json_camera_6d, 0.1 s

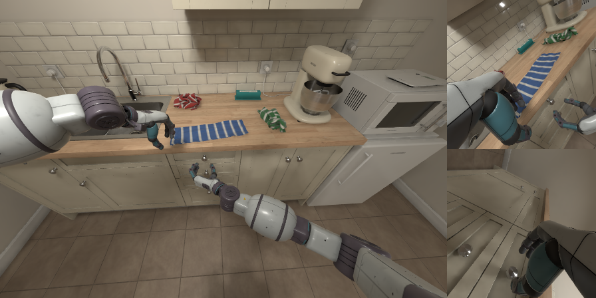R -105 100 815, -7 -60 80, -100 5 -5, 58, tips 21 19 153, 30 97 154, 5 97 154. L -239 -37 609, 3 65 76, -34 72 -60, 44, tips 22 -26 153, 30 -90 155, 6 -90 154. Base. Head -5 45. Camera 1449, 0 -71 -71
{"right": {"position": [-0.105, 0.100, 0.815], "rotation": [0.005, 0.802, 0.598, -0.998, 0.046, -0.053], "gripper": 0.058, "thumb": [0.021, 0.019, 0.153], "index": [0.030, 0.097, 0.154], "middle": [0.005, 0.097, 0.154]}, "left": {"position": [-0.239, -0.037, 0.609], "rotation": [0.940, 0.238, -0.244, -0.339, 0.725, -0.600], "gripper": 0.044, "thumb": [0.022, -0.026, 0.153], "index": [0.030, -0.090, 0.155], "middle": [0.006, -0.090, 0.154]}, "base": [0.000, 0.000, 0.000], "head": [-0.086, 0.785]}

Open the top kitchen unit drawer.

{"right": {"position": [-0.107, 0.088, 0.830], "rotation": [0.006, 0.802, 0.597, -0.998, 0.046, -0.053], "gripper": 0.058, "thumb": [0.021, 0.019, 0.153], "index": [0.030, 0.098, 0.154], "middle": [0.005, 0.097, 0.154]}, "left": {"position": [-0.239, -0.037, 0.610], "rotation": [0.940, 0.238, -0.244, -0.339, 0.725, -0.600], "gripper": 0.044, "thumb": [0.022, -0.026, 0.153], "index": [0.030, -0.091, 0.155], "middle": [0.005, -0.090, 0.154]}, "base": [0.000, 0.000, 0.000], "head": [-0.086, 0.785]}
